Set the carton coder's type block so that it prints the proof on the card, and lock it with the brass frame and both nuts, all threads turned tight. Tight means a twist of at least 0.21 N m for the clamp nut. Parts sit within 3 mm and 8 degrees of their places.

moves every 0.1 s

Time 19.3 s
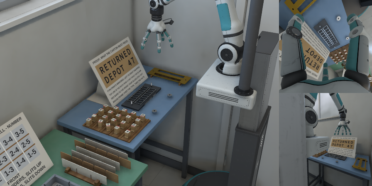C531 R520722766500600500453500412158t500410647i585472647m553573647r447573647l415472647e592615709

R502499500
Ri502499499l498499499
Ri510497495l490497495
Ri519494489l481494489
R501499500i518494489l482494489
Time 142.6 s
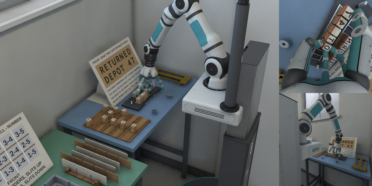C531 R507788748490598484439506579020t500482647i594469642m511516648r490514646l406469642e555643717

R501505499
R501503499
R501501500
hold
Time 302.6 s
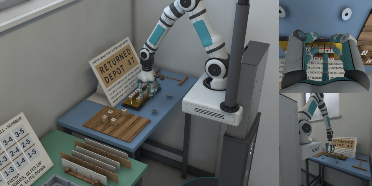C531 R507781728500600500402500483054t500459647i530490647m518525647r480527647l469490647e557635699

R506501487500484500500t500511499r503496499
R507502487500484500500t500503499i498501499r501498499l502501499
R506502487500485500500t500504499i491503497m494492497r506492497l509503497
R506502487500485500500t500500501i499500500m500499500r501499500l501500500
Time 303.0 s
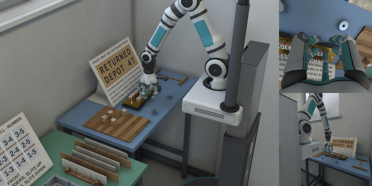C531 R509782722500600500408500460043t500467646i526492646m516522646r483523646l474491646e558634697

R507501487500485500500t500503501m501501501l500500501
R507502487500485500500t500503501
R507502487500485500500t500504498i495502498m497496498r503496498l505502498
R506502488500486500500t500511495i485505493m490487493r510487493l516505493
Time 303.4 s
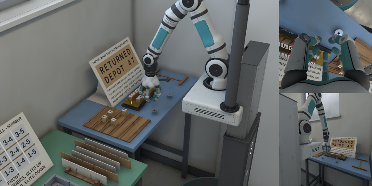C531 R511784717500600501420500440039t500471646i525492646m516522646r484522646l475492646e558633694

R506502489499487500500t500501500i501500500m501501500r499501500l499500500
R506502489499488500500i506498503
R506502490500488500500m506508504r494508504
R506502490500488500500
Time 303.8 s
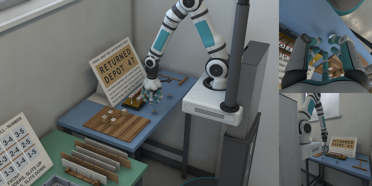C531 R513785712500600500433500426038t500472646i525492646m516521646r485521646l476492646e558633693

R505502491500489500500l498499501
R505502492500490501500
R505503492500491501500
R504504493500492500500
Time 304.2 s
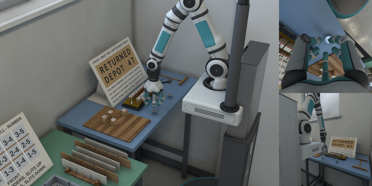C531 R515786708500600501445500416040t500472646i526492647m516522647r484523646l474491647e558633691

R504505493500492500500
R504506495499494500500
R503507497499497500500
R502506500500499500500
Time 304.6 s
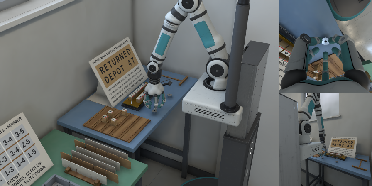C531 R516789705500600500453500412040t500472646i526492647m516522647r484523646l474491647e556634691

R501504500
R501502500
hold
hold
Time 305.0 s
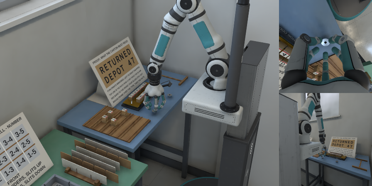C531 R516791705500600500453500412040t500472646i526492647m516522647r484523646l474491647e555635692

R502503501
R502508501
R502511501
R501511501
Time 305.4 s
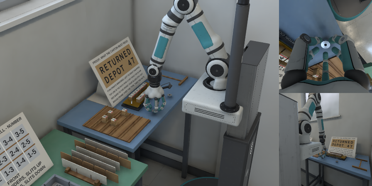C531 R516794706500600500453500412040t500472646i526492647m516522647r484523646l474491647e552636693

R501510501
R502508500
R502505500
R501503500t500501500i498501500m499499500r501499500l502501500
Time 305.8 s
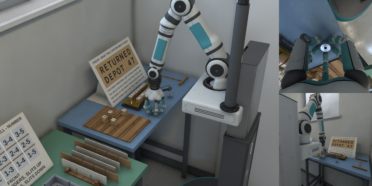C531 R516798706500600500453500412040t500472646i526492647m516522647r484523646l474491647e548639694

Rt500505500i495502500m497496500r503496500l505502500
hold
Rt500505500i495501500m497496500r503496500l505502500
Rt500505500i494501500m497496500r503496500l505502500
